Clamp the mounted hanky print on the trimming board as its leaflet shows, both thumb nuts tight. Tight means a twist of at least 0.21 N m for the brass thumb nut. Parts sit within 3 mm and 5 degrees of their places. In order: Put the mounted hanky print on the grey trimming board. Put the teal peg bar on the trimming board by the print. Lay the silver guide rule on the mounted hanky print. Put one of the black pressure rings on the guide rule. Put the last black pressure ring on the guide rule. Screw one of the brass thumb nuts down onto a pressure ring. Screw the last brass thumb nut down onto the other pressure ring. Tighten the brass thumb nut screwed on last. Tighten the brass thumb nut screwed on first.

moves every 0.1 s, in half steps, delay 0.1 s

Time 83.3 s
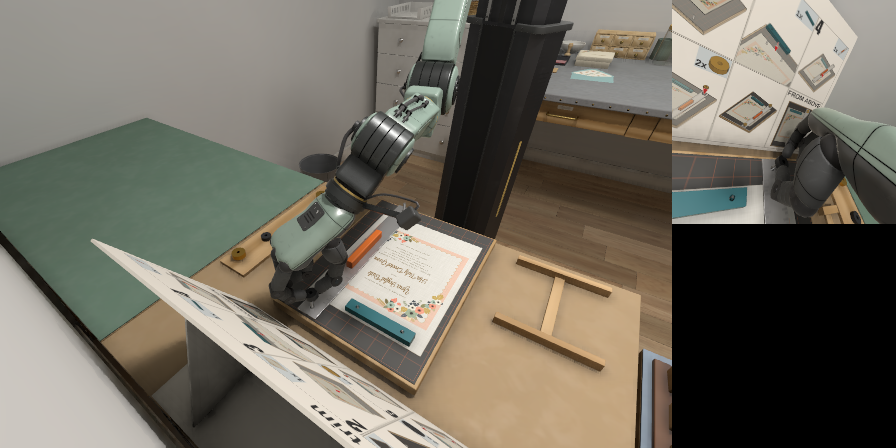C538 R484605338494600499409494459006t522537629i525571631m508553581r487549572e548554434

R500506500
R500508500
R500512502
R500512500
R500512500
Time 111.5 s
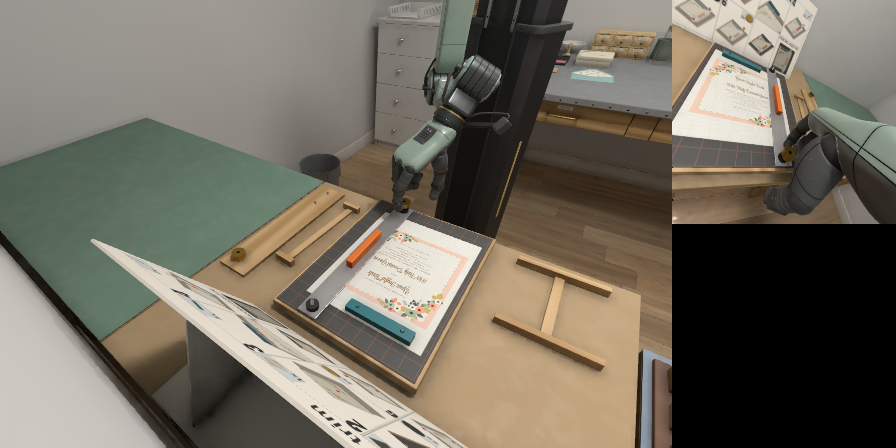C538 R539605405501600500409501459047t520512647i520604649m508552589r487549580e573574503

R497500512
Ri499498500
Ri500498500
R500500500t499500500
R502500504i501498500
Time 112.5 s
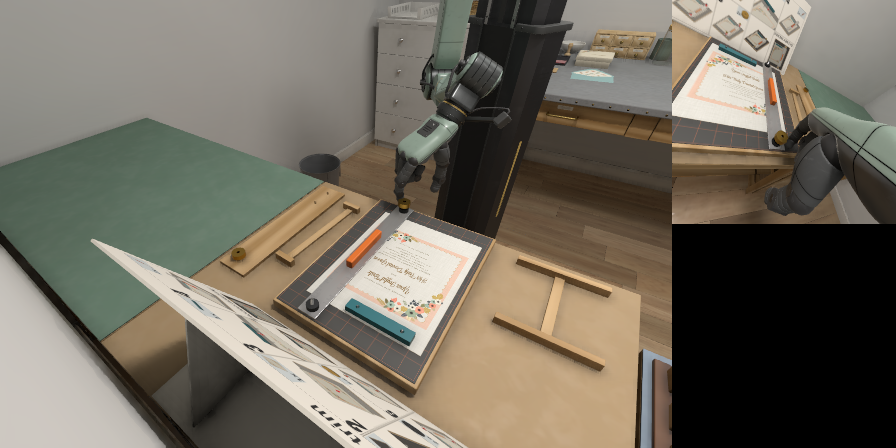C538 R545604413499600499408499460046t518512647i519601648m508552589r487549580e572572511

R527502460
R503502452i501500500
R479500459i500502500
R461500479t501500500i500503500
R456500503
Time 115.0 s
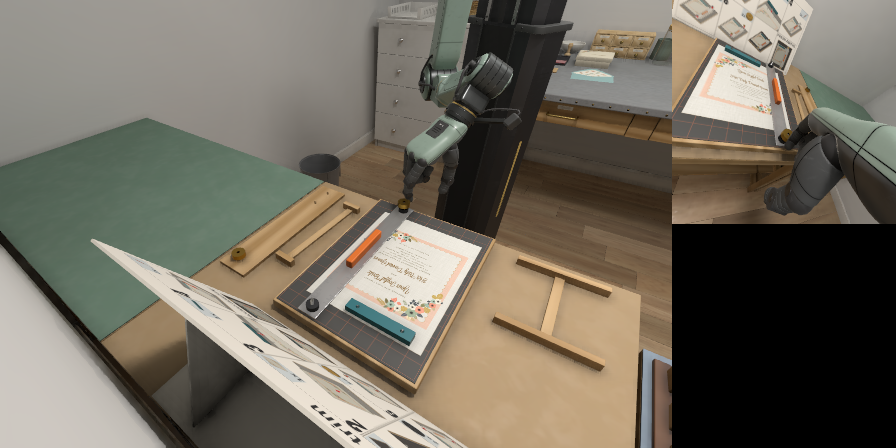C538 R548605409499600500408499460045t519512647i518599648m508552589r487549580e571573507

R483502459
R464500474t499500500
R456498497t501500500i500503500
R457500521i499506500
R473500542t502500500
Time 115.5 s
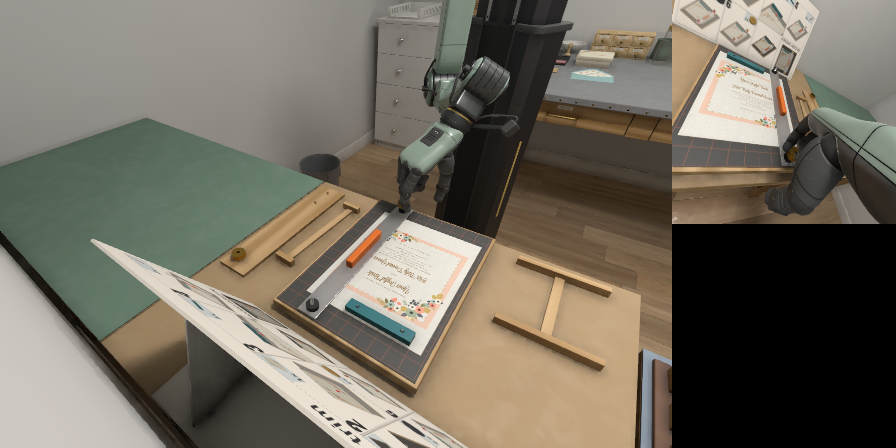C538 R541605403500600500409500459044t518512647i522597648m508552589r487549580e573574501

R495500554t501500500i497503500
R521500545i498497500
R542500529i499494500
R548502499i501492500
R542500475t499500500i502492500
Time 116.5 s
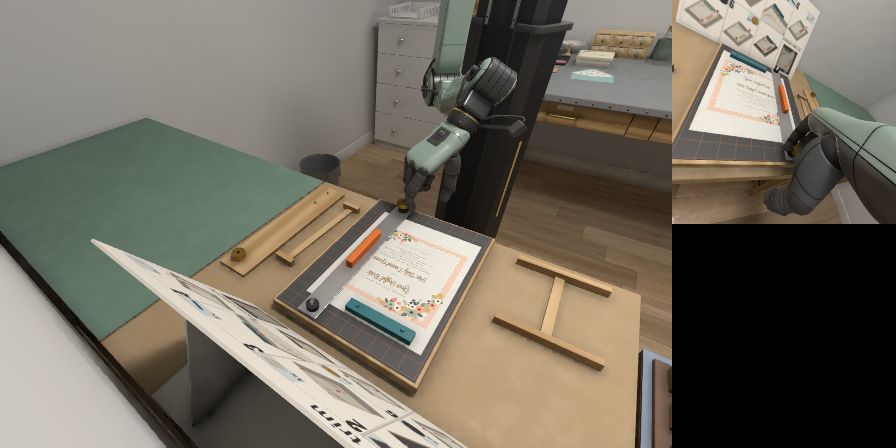C538 R544605403500600500409500459045t519511647i520597648m508552589r487549580e572574502

R464500528i499504501
R476500531t501500500
R489500521i498499500
R497500512
Ri500498500
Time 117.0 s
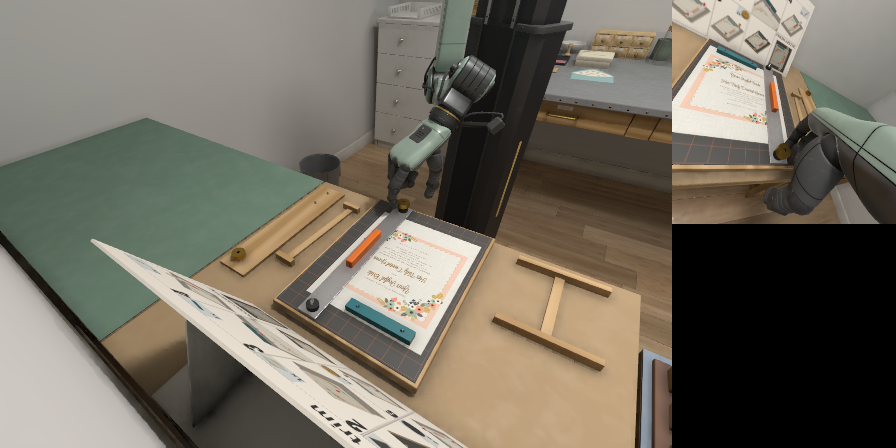C538 R537605407500600500409500459047t520511647i519603649m508552589r487549580e574573505

Ri500498500
Rt499500500
R502500504i500497500
R511500519i501497500
R522500531
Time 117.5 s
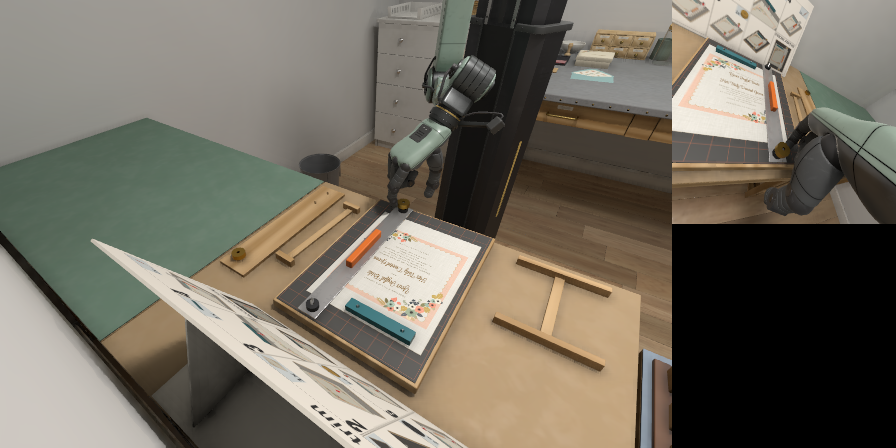C538 R538605408500600500409500459047t519511647i519603648m508552589r487549580e574573506

R536502526i501495500
R547502511i501493500
R545500487i502493500
R532500464i502495500
R511502455i501500500
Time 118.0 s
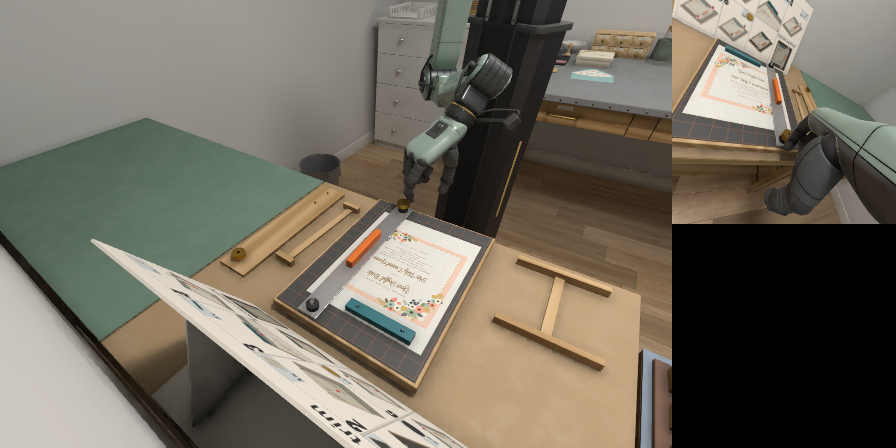C538 R547605410499600500408499460045t519511647i520598648m508552589r487549580e572573510

R489500457i500502500
R470498472i499503500
R461500489t501500500
R461500512
R464500528i500503500
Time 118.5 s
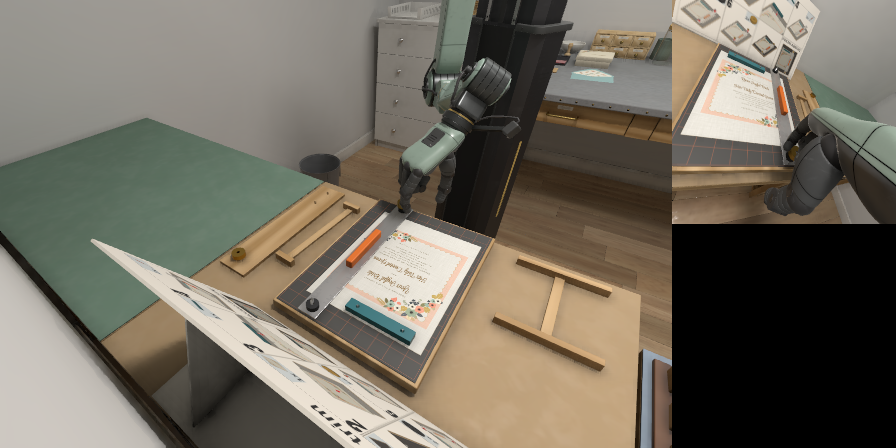C538 R542605403500600500409500459045t519511647i520598648m508552589r487549580e572574501

R476500531i498503500
R488500523
Ri498498500
Ri500498500
R500500498i500498500
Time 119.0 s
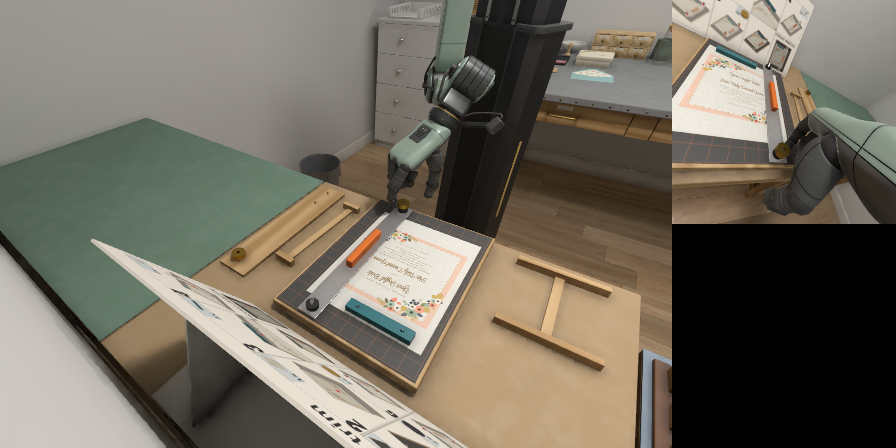C538 R538605408500600500409500459047t520511647i519603648m508552589r487549580e574573505

Rt499500500
Ri501497500
R500492500
R500482500
R492466497496500502500
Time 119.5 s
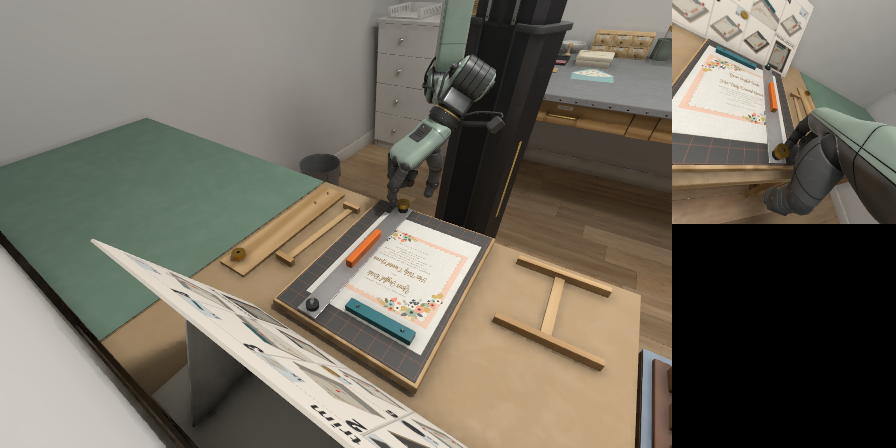C538 R537604407500600500409500459047t519511647i519601648m508552589r487549580e574573505

R482456495492500503500t501501499
R459458487488500507500t501504494i500501500
R435466480481500513500t502508486i500501500
R420478473479500515500t502510483
R410488470479500517500t502510487
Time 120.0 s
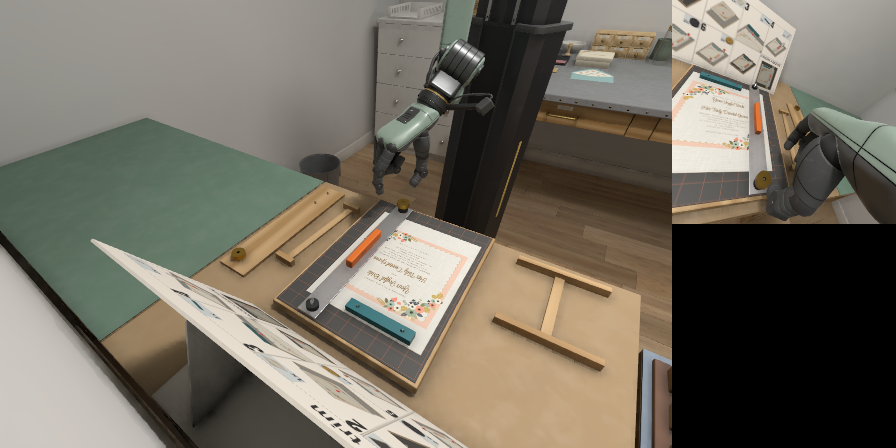C538 R526594403493599488409489460039t521518638i519600648m508552589r487549580e575574504

R404494468483500517500t500501499i500497498
R404498466487500515500t500502499i501491493m500500498r500500498
R402502466489502513500t500503498i500498495m499500500r500499500
R402506466493502512500t501502496i501498491
R402508464497502510500t500501498i501497488m500500501r500500501
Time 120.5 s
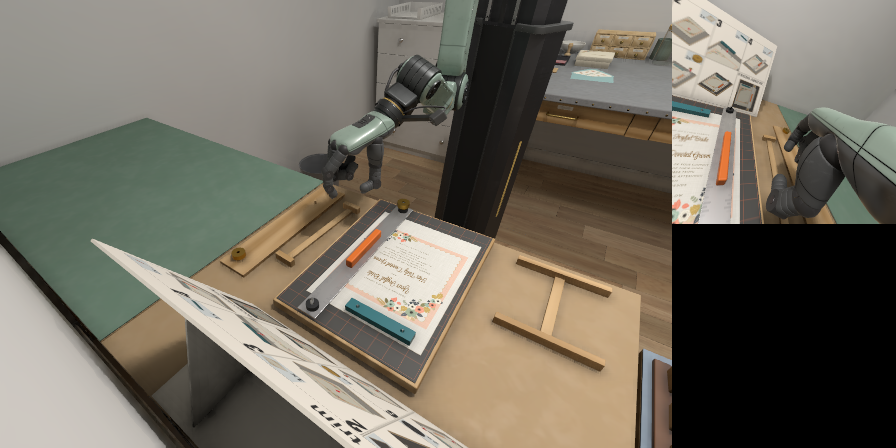C538 R499593394482595476411473462029t522526630i520595643m508552589r487548579e575574496

R402508464i502492489
R402512464502502502500i501496493
R402516464506502500500i501496498
R402518462510500499500i500497499
R402522462512500495500t500501500i500497500
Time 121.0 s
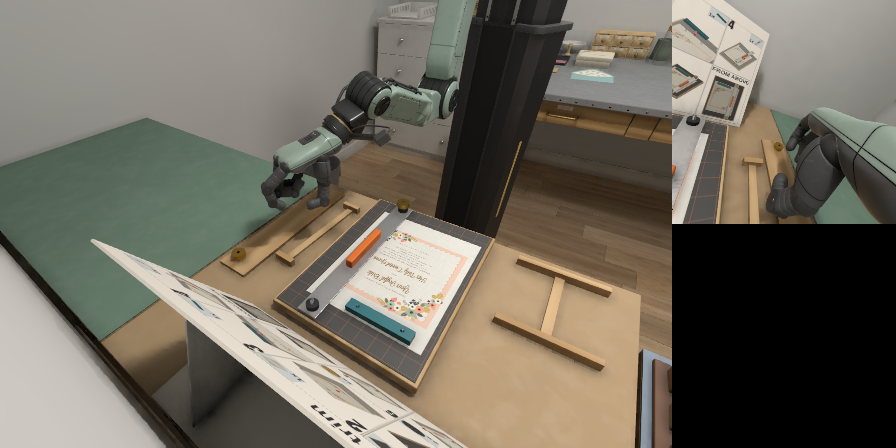C538 R470597383480596480412474462025t522525628i522587630m508552589r487548580e558572474

R404528462515500489500t501502500i500499500
R408532464515500487500t501505499i501497499m500500498r500500498
R420536471515500487500t501500500i500499500m500500501r500500501
R437538476515500487500t500501500i500498500m500500499r500500499
R463530484513502489500t500499501i500501501m500500501r500500501
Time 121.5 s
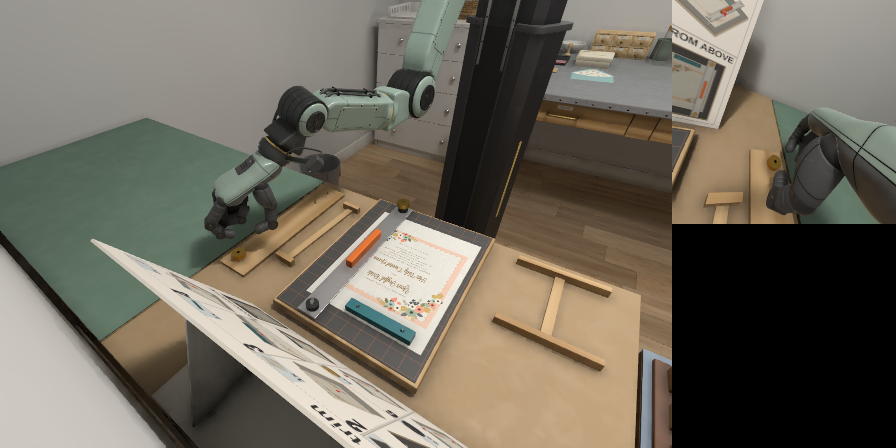C538 R449605375491599493409489459021t523528628i523584630m508552589r487548579e541564458

R482518493506502494500
R494510498502500498500i500501500
R498504500
hold
R500502500
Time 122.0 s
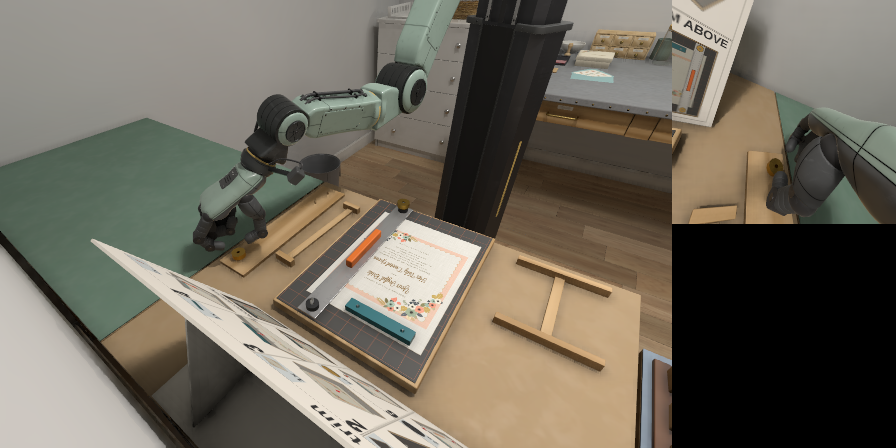C538 R445609374495600498409495459022t522528629i523585630m508552589r487548579e534559452

hold
hold
R502504500
R502510500
R500518500
R500524500
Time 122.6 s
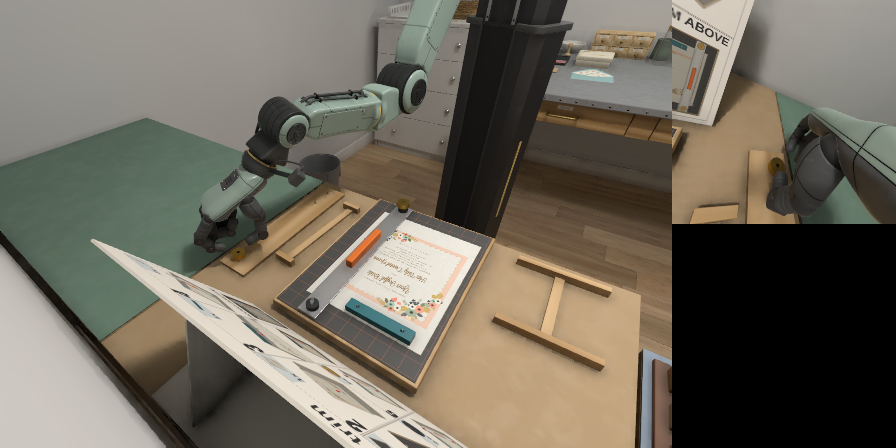C538 R445610374495600498409495459022t522528629i523585630m508552589r487548580e534559453

R500524500
R500522500t500502500i500499500
R500516500t500505500i501495500
R500508500t500509500i501492501
R500504500t500508500
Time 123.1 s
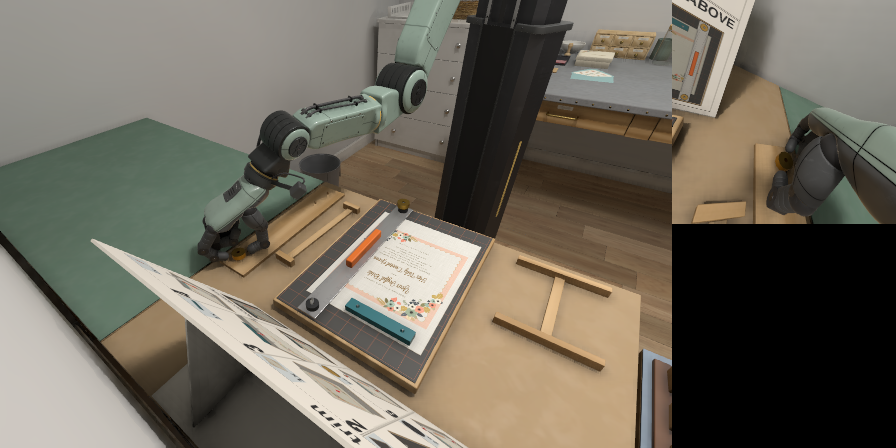C538 R445616374495600498409495459019t523529629i523583630m508552589r487548580e534559453

Rt500500499i500499499m500500499r500500499
R500502500t500501499i500498498m500500496r500500496
Rt500502498
Rt500503499i500496499m500500496r500500496
Rt501504499i501496499m500500496r500500497
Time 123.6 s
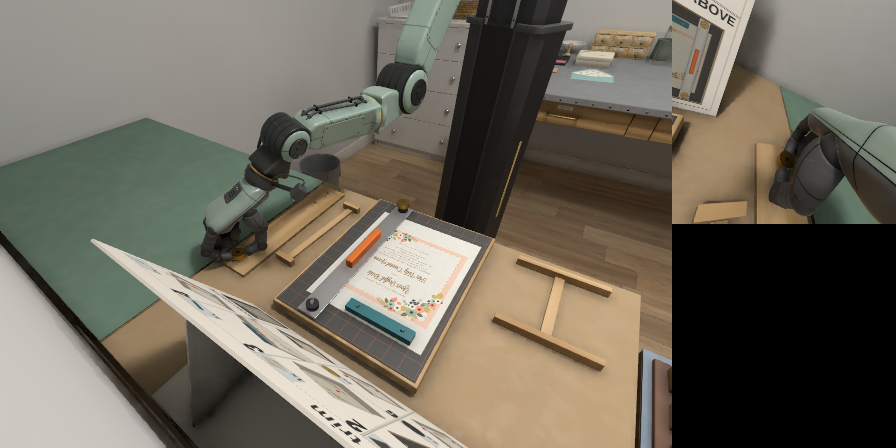C538 R445616374495600498409495459011t522535628i523578630m508552586r487549576e534559453

Rm500500496r500500497
Rt501504499i501496499m500500496r500500497
R500498500t500504499m500500496r500501497
R500492500m500500496r500501497
R500484500t500504499i500495499m500500497r500501497
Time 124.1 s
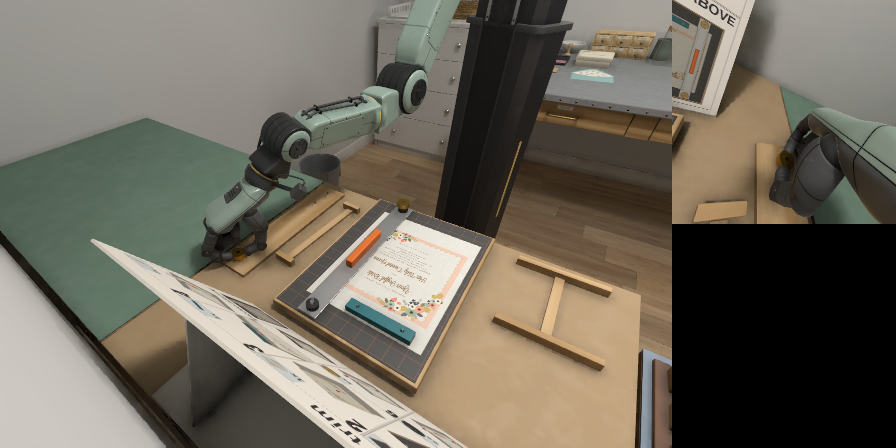C538 R445616374495600498409495459010t522536628i524577630m508553580r487549571e534559453

R502470498m500501497r500501497
R506458496498500504500
R517452487491500509500
R532454476487500513500t501505499i501495498m500501499r500502499
R548460463483500515500
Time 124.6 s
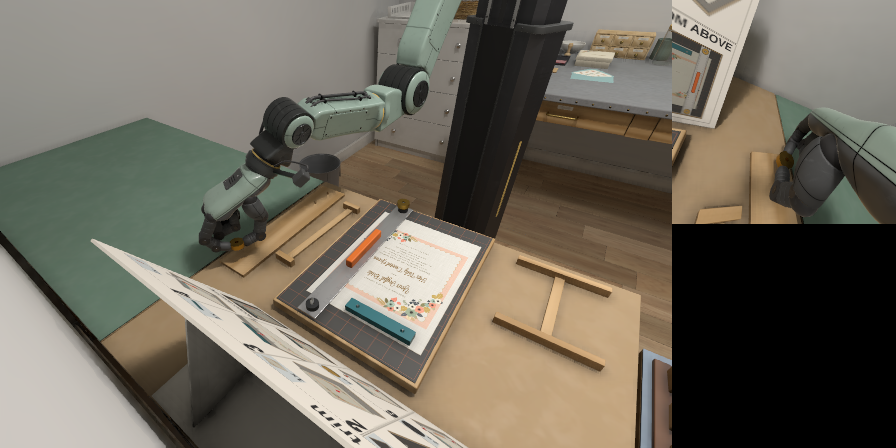C538 R446608372492600495409490459010t522536628i523577631m508554576r487550568e536561454

R561468452483500515500
R570478442485498511500
R572484439490498505500
R572490437496500498500
R570496434502500494500
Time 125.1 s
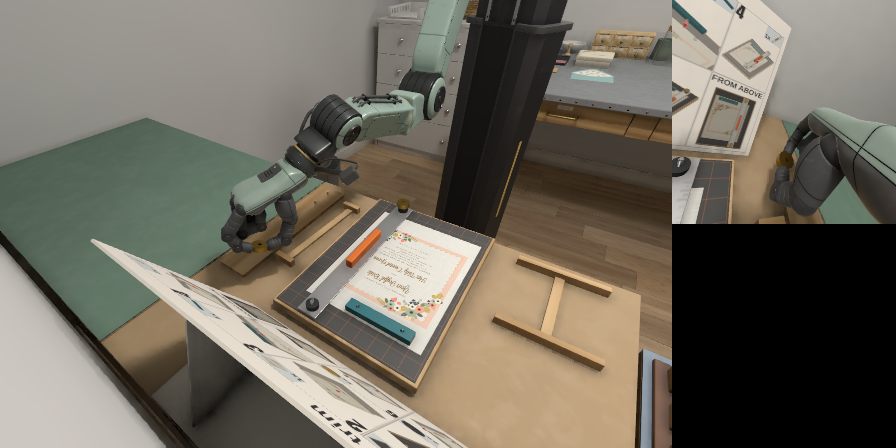C538 R463599358481596481411475461011t522536629i524577631m508554575r487552567e547565455

R566502434509498491500
R564508438515498487500
R554510447517500485500
R541514459519500485500
R526512474515498489500
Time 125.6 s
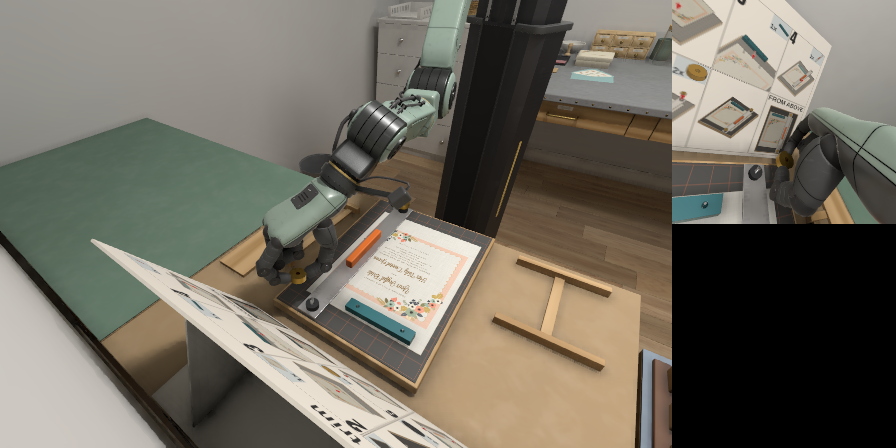C538 R481601342490599490410487460011t522536629i524577631m508554575r487552567e548558441

R513508487508498495500
R504508496504500496500
R500506500
R500506500
hold
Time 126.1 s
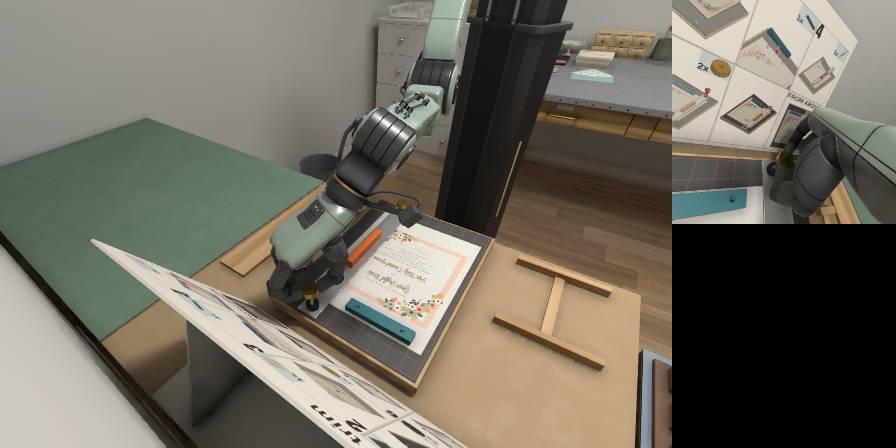C538 R485603338496600499409495458011t522536629i524577631m508554575r487552567e547554434

hold
hold
hold
R500502500
R502502500500500498500
R502504500500500496500
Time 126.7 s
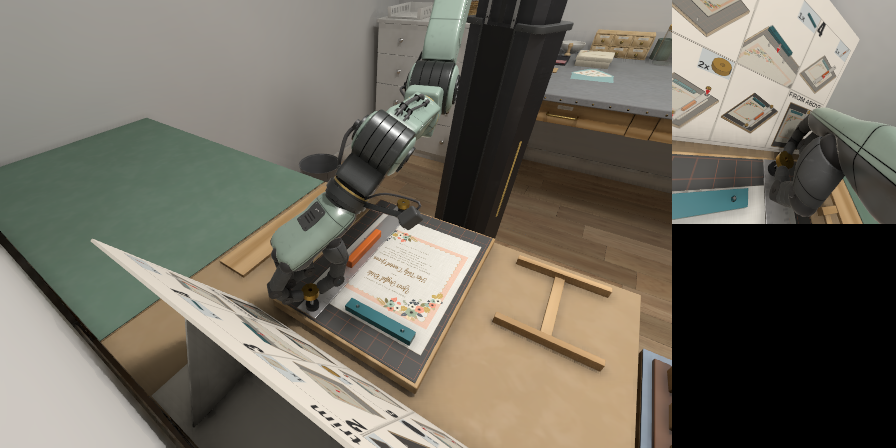C538 R485604338496600499409496458011t522536629i524577631m508554575r487552567e547554434

R502504500
R500506502
R500510502
R500510500
R500510500
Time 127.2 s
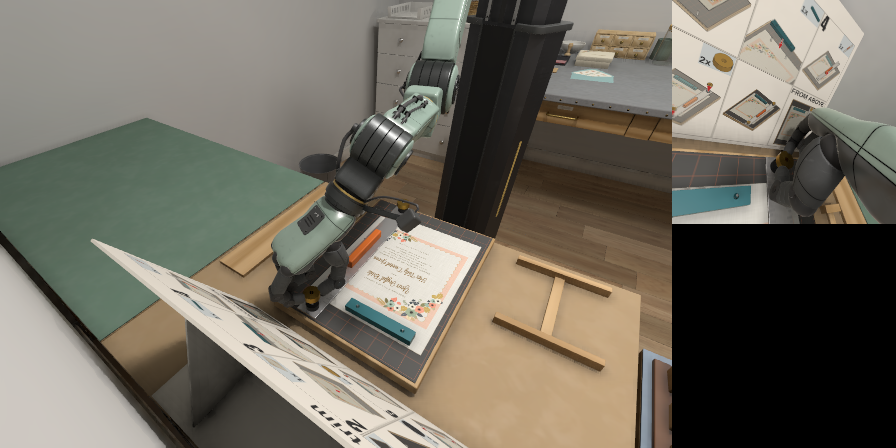C538 R485606338497600499409497458011t522536629i524577631m508554575r487552567e547554434

R500510500
R500508500
R500504500
hold
hold
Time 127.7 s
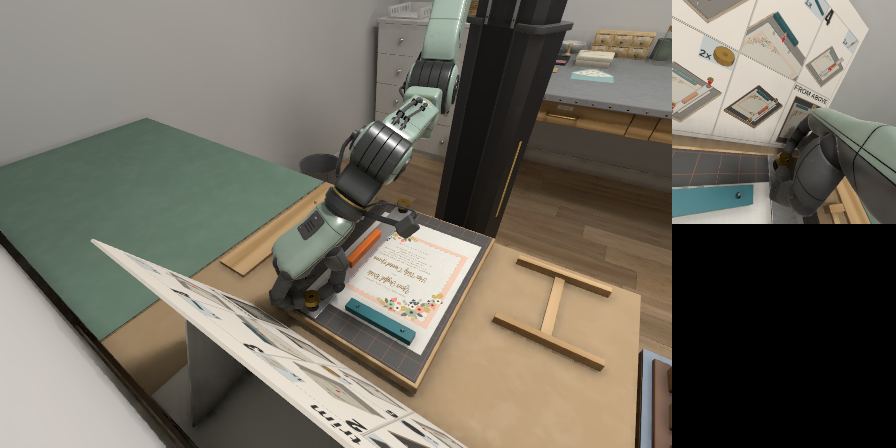C538 R485608338497600499409497458011t522536629i524577631m508554575r487552567e547554434

Rt501504498i501496498
R502500500500500498500t500501500i500499500
Rt500499500i500501500
R500500500
R500500500502500498500
R502500500
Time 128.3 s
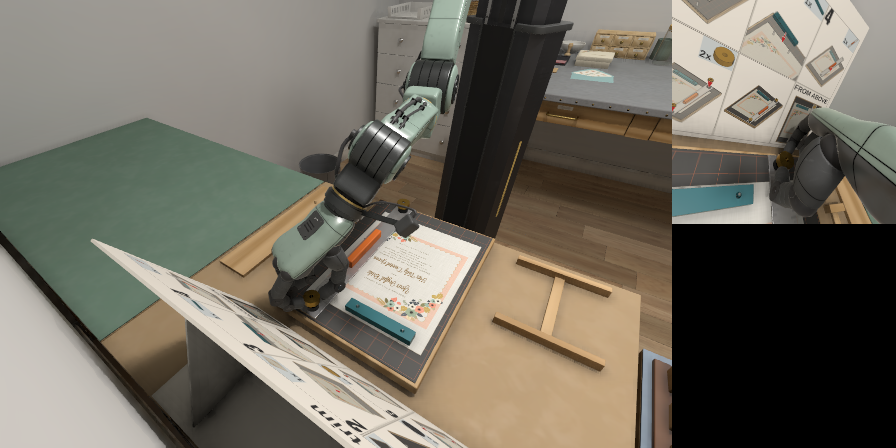C538 R485608338499600499409499458012t522535629i523578631m508554575r487552567e547553434

R504502502500500498500t500498500i500501500
R506502502500500498500
R508502505t500495500i499505499m500500501r500500501
R510502505t500498500i499502499m500499504r500498503
R510502505t500496500i499504499m500499506r500498505
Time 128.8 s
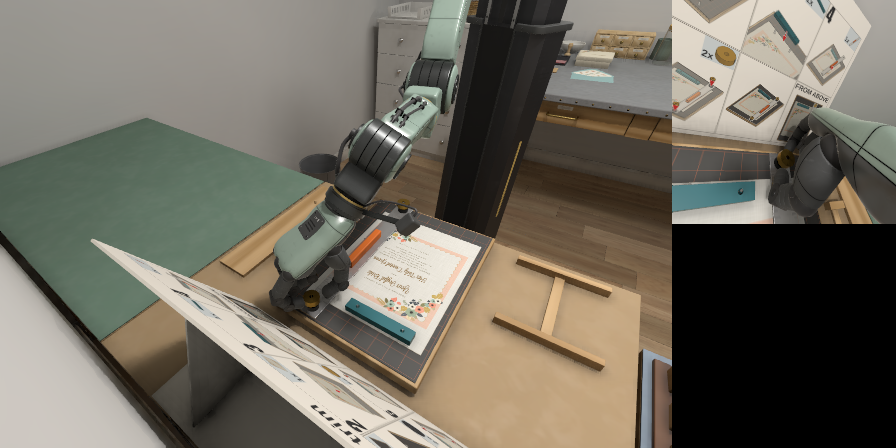C538 R486608339500600499409500458018t522531629i523583631m508554576r487552568e547553434

R508500503m500498508r500497507
R508496503t500494500i499504499m500499508r500498507
R508492503t500497500i500502500m500500507r500499506
R508490501t500494500i500504499m500500505r500500505
R506488500r500500503
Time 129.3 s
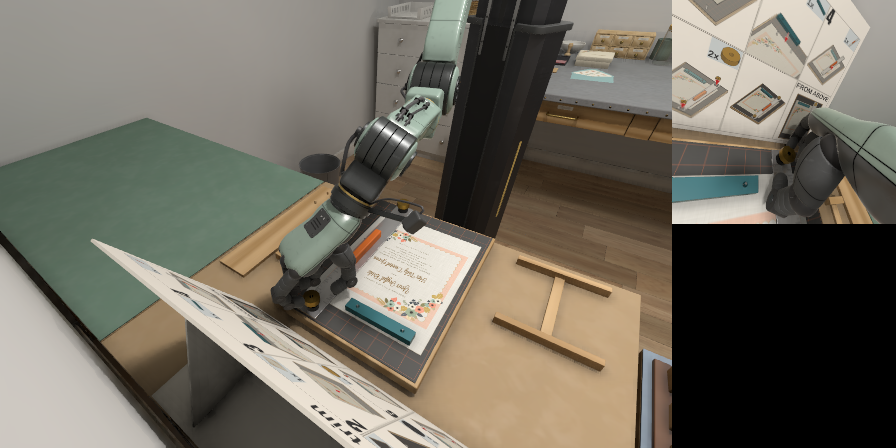C538 R488608339500600500409500458027t522526629i522591631m508552587r487549577e548555435

R506486500t497494506i498504505
R508488501t499497504i499500502
R508490503t496496507i498501507
R506492506t497494509i498505511
R508496525t499492513i498506516
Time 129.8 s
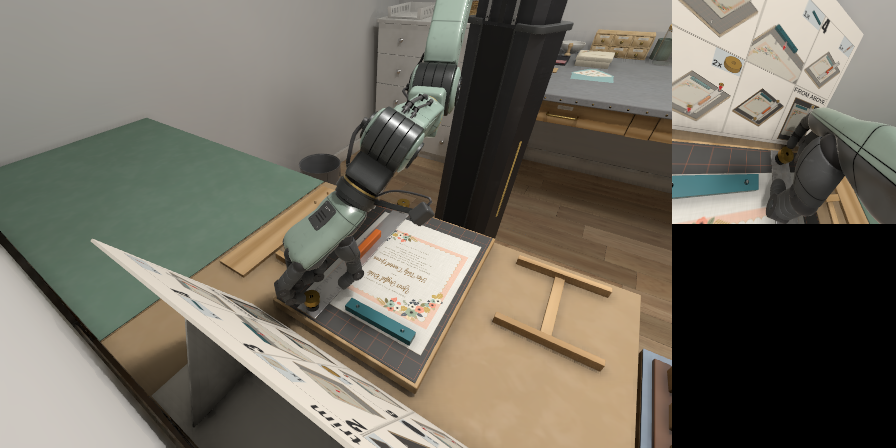C538 R490604339500600499409500458036t519519635i520596636m508552589r487549579e549555435

R515500543i500501512
R527502542t502497506i501496507
R540500525t501497502i502493503
R546502499t501500500i502493501
R540502475t501500500i501496500
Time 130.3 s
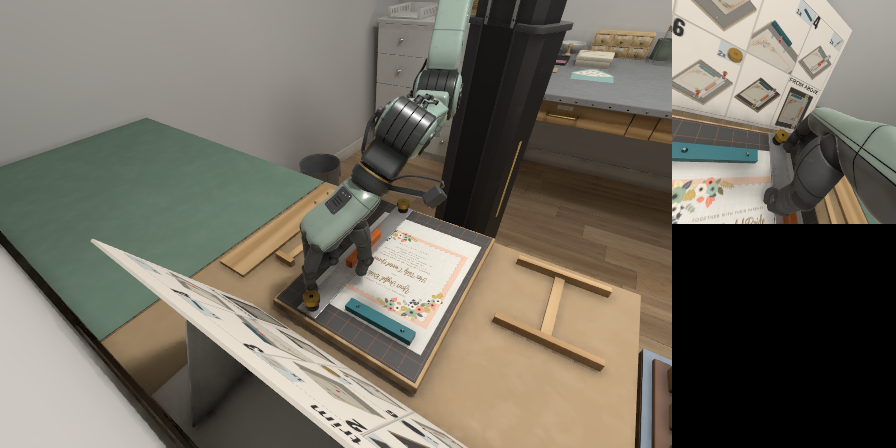C538 R497604347500600499409499459046t519511648i519599652m508552589r487549579e553561443

R519500459t500501500i500500498
R499500456i500503497
R476498464t499500500
R461498479t499500500
R456500505i499503500
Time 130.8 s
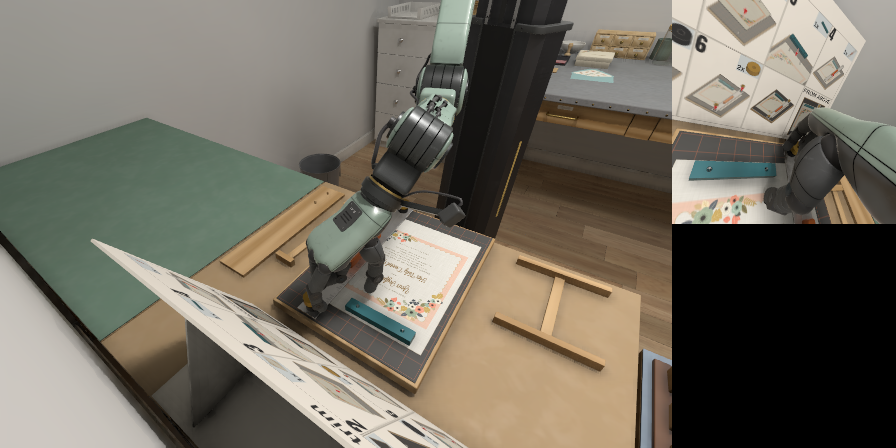C538 R498604337500600500409500458044t519511647i521598649m508552589r487549579e553556436

R458500527i498504500
R477500545i497504500
R501500554t501500500
R527500542i498496500
R543502523i500494500
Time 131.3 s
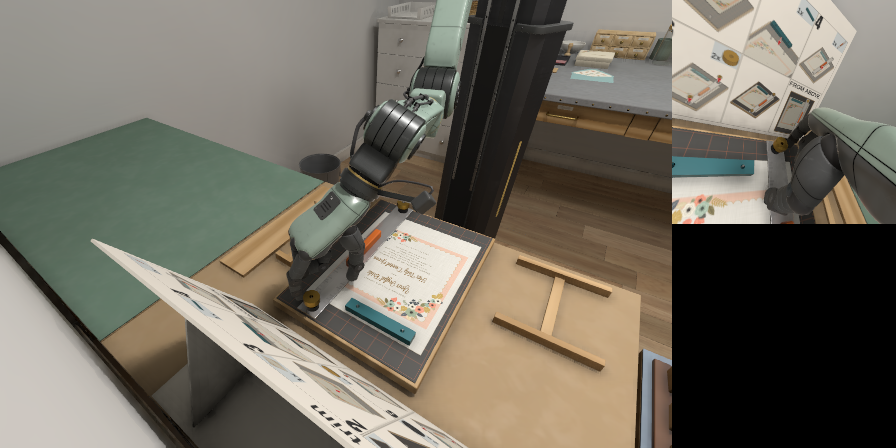C538 R494604346500600499409500458048t520511647i518604648m508552589r487549579e552560442

R544502495t499500500
R538502472t498500500i501497500
R519500457t499500500
R495500454t499500500i501501500
R472500466i501502500
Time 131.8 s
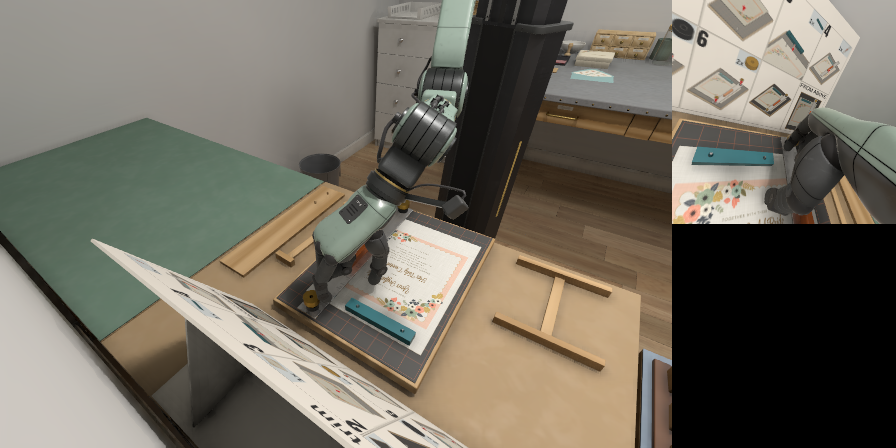C538 R501605341500600500409500459044t518511647i519597648m508552589r487549579e554559440

R457500483t501500500i501504500
R455500509
R460498527i499504500
R474500532i498503500
R488500523i498499500
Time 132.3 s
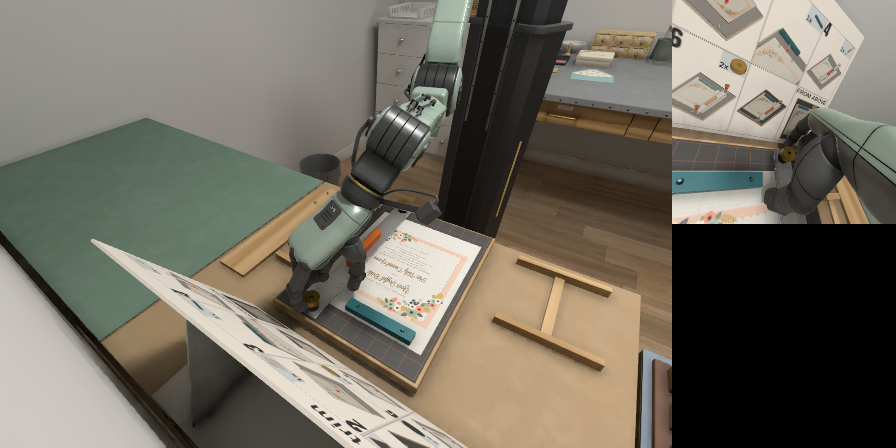C538 R491604340500600500409500458047t519511647i521603648m508552589r487549579e550555436

R495500510
Ri499498500
R500502500i500498500
Rt499500500
hold
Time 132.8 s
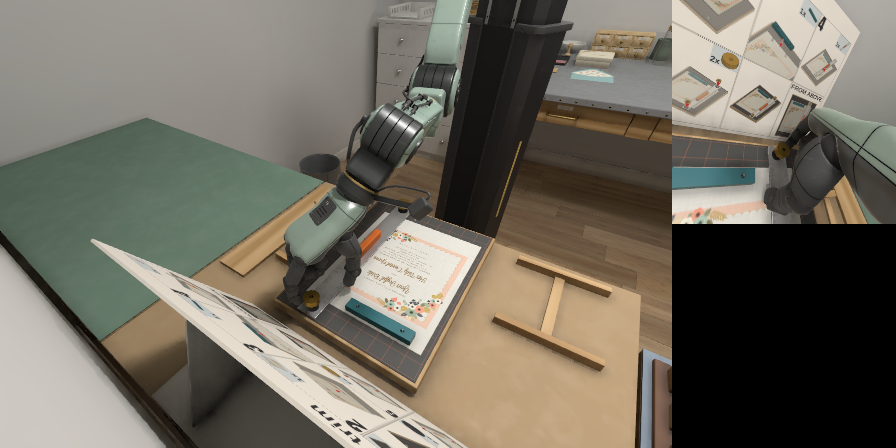C538 R490605342500600500409500458046t519511648i519601648m508552589r487549579e549557438

hold
R513500521
R526500538502500500500
R540500529
R548498505i501496500
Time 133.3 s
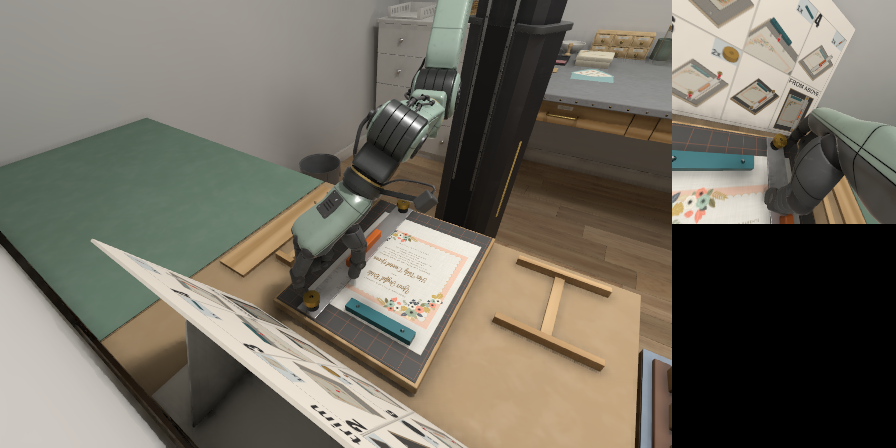C538 R494605347500600500409500459047t518511647i519602648m508552589r487549579e551559441

R541500479i501498500
R527502462
R501500454i501501500
R477500458
R461500477i499504500
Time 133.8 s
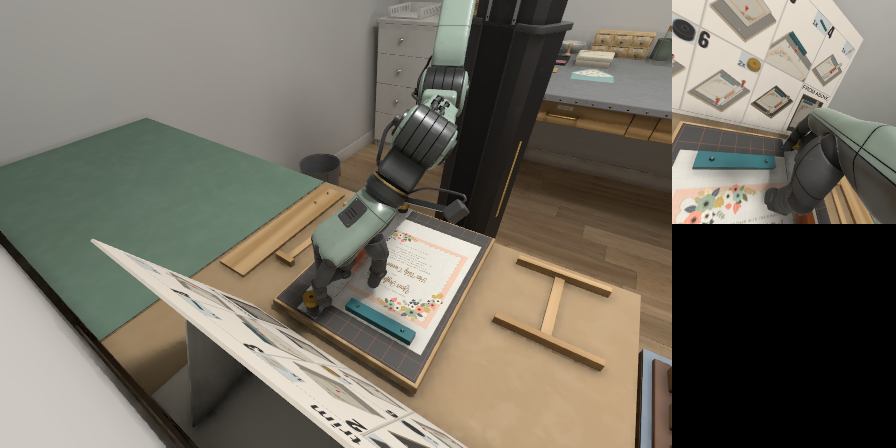C538 R499605338500600501409500458045t518511647i520598648m508552589r487549579e553556436

R454500501t501500500
R458498527i498504500
R473500546i498505500
R499502554i497500500
R525500544i498496500
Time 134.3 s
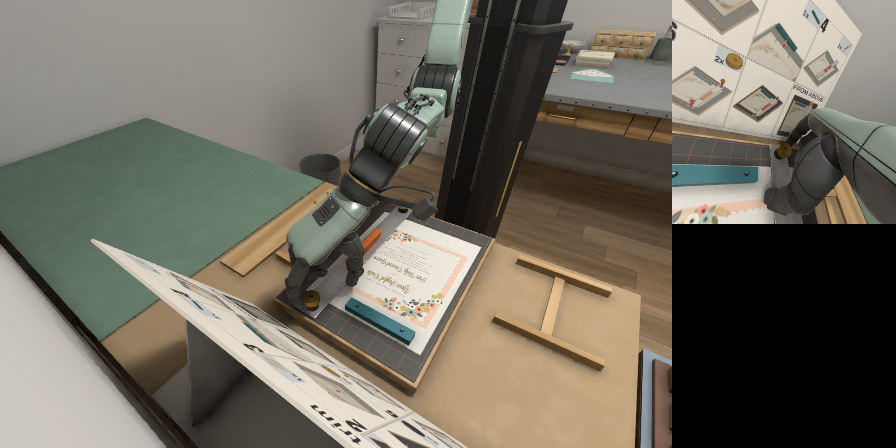C538 R491604343500600500409500458049t519511647i519606648m508552589r487549579e550557437

R543500521500500500500i499494500
R546502495t499500500
R536502472t501500500i501497500
R519502455t501500500
R491502453t501500500i501500500
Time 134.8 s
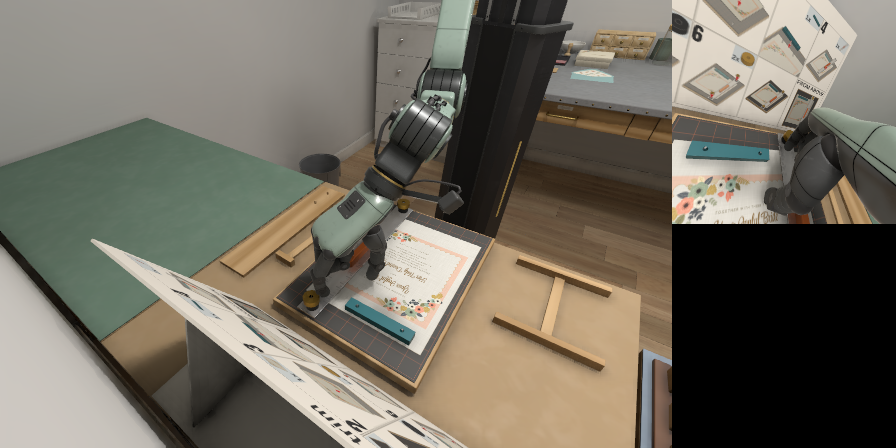C538 R501604343500600500409500458045t519511648i518598648m508552589r487549579e555560442

R470500464t499500500i501501500
R457498489t499500500i501504500
R453498513
R464500534i499505500
R483500551
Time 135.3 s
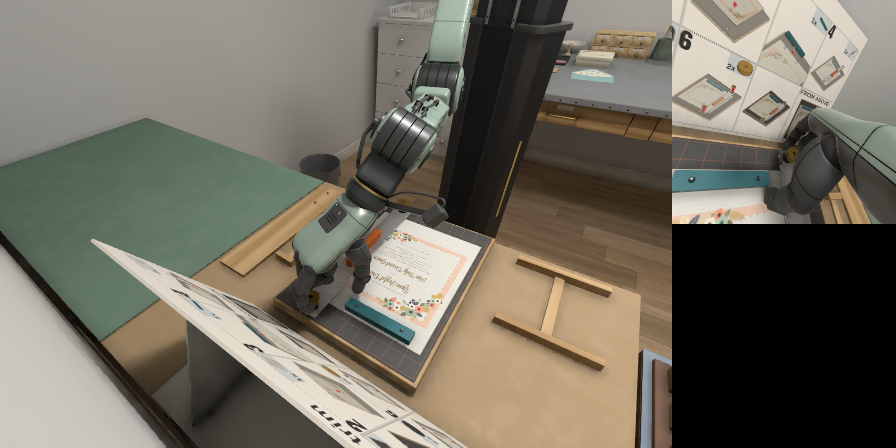C538 R493604338500600500410500457046t519511647i522601649m508552589r487549579e550555435

R511502551i497499500
R534500538i498495500
R547500511i499493500
R547502485i501493500
R530502464i501495500
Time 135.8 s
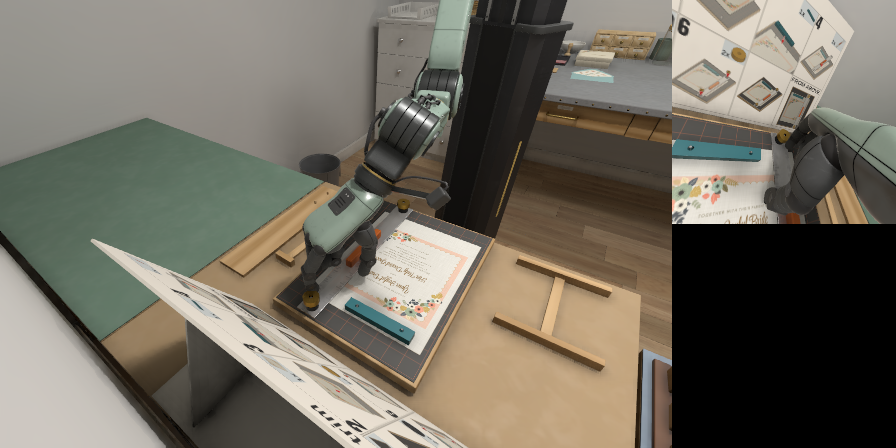C538 R498604347500600500409500459046t519511648i518602648m508552589r487549579e553561443

R509502452i501498500
R483500459i501501500
R464500474t499500500i501503500
R456498499t501500500
R459498521t501500500i500503500
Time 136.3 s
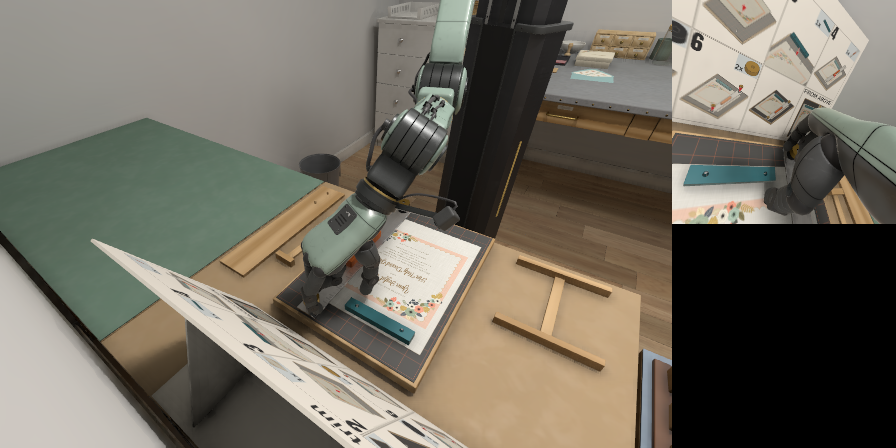C538 R495605337500600500409500458045t519511647i521598648m508552589r487549579e551555434

R475500542t501500500i499503500
R495502554i498501500
R521502547i498496500
R542500529i499493500
R548502501i500492500
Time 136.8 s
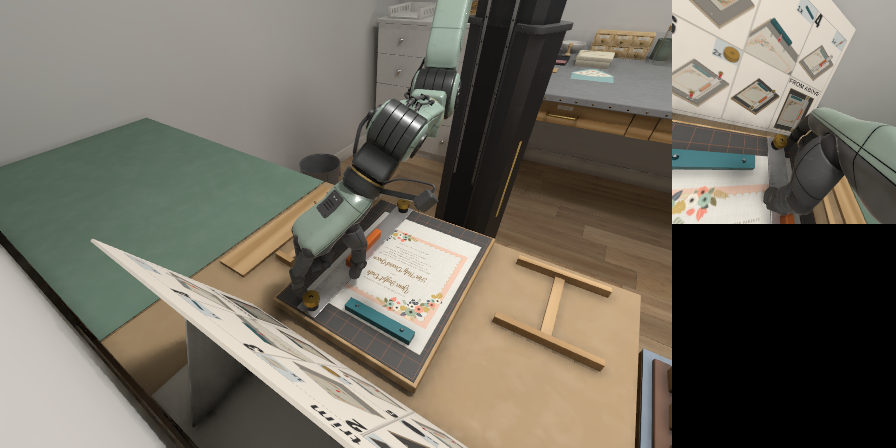C538 R494605347500600500409500458049t520511648i518606648m508552589r487549579e551559442

R544502475t499500500i501493501
R525502458i501495501
R501502454
R474500464i500502500
R459498483i501503500
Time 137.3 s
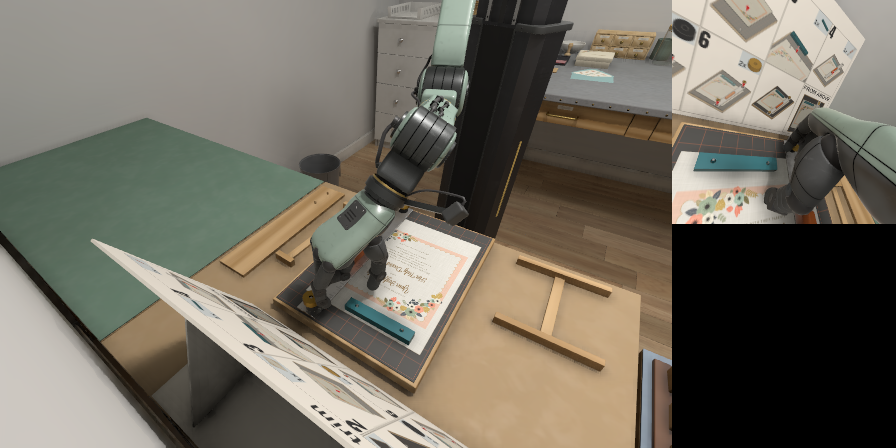C538 R500605339500600501409500458044t519511647i519597649m508552589r487549579e554557437

R455498509
R460498527i499505499
R472500530t501500500i498504499
R486502525
Ri499498500
